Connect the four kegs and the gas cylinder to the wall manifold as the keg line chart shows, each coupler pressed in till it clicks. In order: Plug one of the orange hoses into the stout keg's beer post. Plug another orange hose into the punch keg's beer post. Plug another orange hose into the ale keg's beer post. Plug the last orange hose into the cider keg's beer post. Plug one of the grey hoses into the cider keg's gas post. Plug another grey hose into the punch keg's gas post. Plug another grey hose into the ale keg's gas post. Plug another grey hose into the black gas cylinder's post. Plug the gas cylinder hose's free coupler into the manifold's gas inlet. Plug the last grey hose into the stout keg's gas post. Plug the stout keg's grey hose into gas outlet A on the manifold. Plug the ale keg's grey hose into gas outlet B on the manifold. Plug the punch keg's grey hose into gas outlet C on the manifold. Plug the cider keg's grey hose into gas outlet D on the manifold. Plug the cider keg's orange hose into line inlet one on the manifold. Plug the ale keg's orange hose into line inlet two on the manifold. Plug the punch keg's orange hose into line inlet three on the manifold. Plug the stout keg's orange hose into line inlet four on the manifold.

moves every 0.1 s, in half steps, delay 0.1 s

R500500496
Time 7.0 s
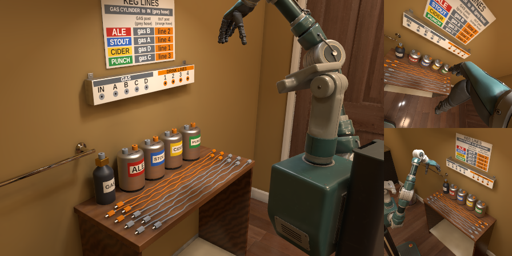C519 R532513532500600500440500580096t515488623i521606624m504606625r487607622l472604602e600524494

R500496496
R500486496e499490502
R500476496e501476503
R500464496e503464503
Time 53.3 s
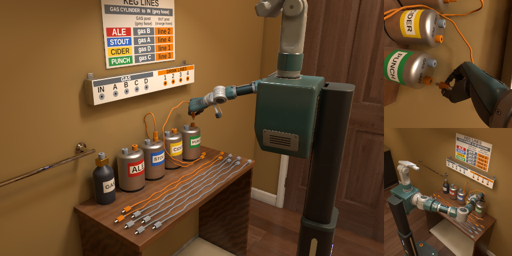C519 R499617659482563576403500477006t516532624i516560625m507545563r489544555l477542551e605562603

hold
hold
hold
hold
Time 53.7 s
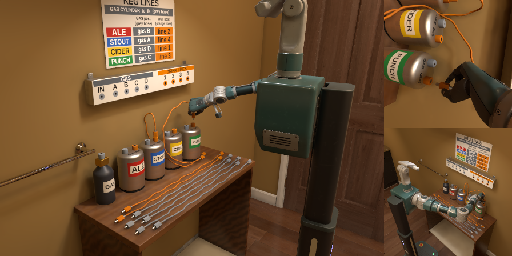C519 R499617659482563576403500477006t516532624i516560625m507545563r489544555l477542551e605562603

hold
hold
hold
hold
R500504496501498503500t502518494
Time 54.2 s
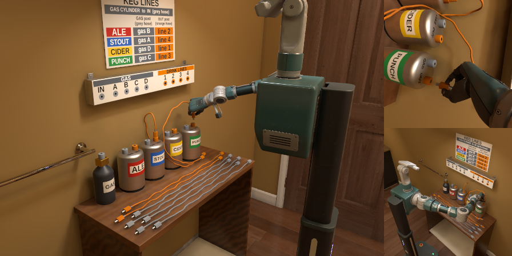C519 R499617659482563576403500477006t516532624i516560625m507545563r489544555l477542551e605562603

R498512493503498503500
R500516494505500504500t502521493i503482493
R498514493t503518494i503484494
R500508494504500501500
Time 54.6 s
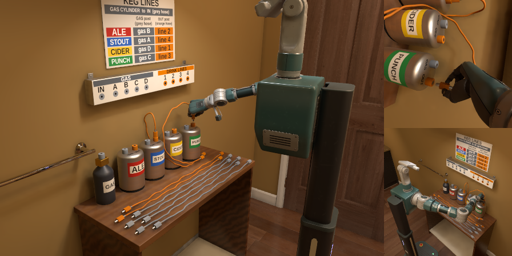C519 R498620659480561577403498477005t514532624i516560625m507545563r489544555l477542551e606563603

hold
hold
hold
hold
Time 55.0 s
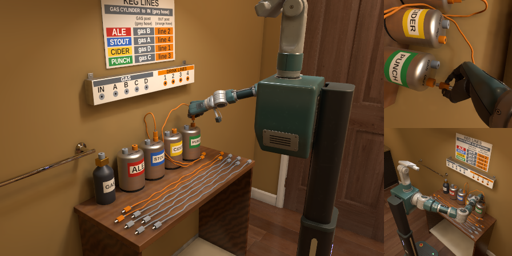C519 R498620658480560577403498476005t514532624i516560625m507545563r489544555l477542551e606564603

hold
hold
hold
hold
hold
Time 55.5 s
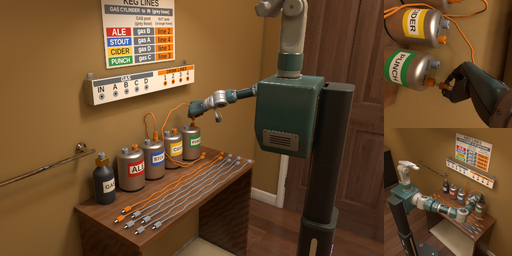C519 R498620658480560577403498476005t514532624i516560625m507545563r489544555l477542551e606564603

hold
hold
hold
hold
hold
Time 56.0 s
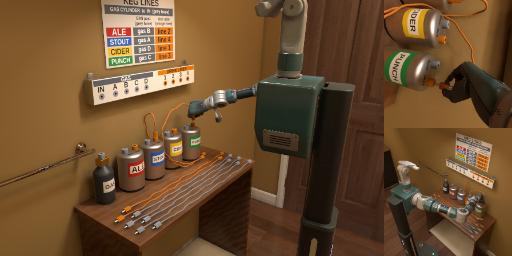C519 R498620658480560577403498476005t514532624i516560625m507545563r489544555l477542551e606564603

hold
Rt505519494
hold
hold
